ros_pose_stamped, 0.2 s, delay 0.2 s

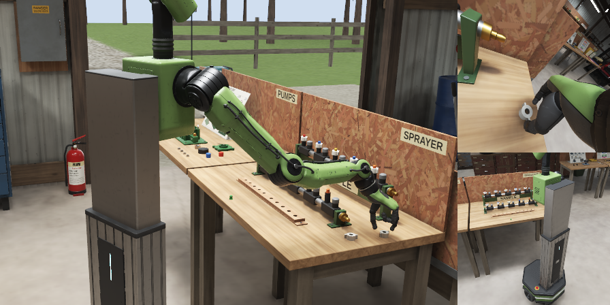R 573 -517 39, 0 0 -100, 54 -84 0, 25, tips 15 19 124, 15 75 125, 6 44 74, -10 40 66. Base. Camera -1003 -1250 743, 71 65 -27, 68 -73 2
pose: {position: {x: 0.5729, y: -0.5173, z: 0.0391}, orientation: {x: -0.959, y: -0.282, z: 0.001, w: 0.001}}
gripper: {position: 0.0251}
thumb: {thumb_x: 0.0151, thumb_y: 0.0192, thumb_z: 0.1243}
index: {index_x: 0.0152, index_y: 0.0749, index_z: 0.1253}
middle: {middle_x: 0.0060, middle_y: 0.0437, middle_z: 0.0739}
ring: {ring_x: -0.0098, ring_y: 0.0400, ring_z: 0.0655}
base: {forward: 0.0000, left: 0.0000, turn_left: 0.000}

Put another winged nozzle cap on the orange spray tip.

pose: {position: {x: 0.5805, y: -0.5182, z: 0.0277}, orientation: {x: -0.954, y: -0.299, z: 0.002, w: 0.001}}
gripper: {position: 0.0248}
thumb: {thumb_x: 0.0152, thumb_y: 0.0191, thumb_z: 0.1243}
index: {index_x: 0.0150, index_y: 0.0748, index_z: 0.1260}
middle: {middle_x: 0.0057, middle_y: 0.0438, middle_z: 0.0736}
ring: {ring_x: -0.0098, ring_y: 0.0400, ring_z: 0.0656}
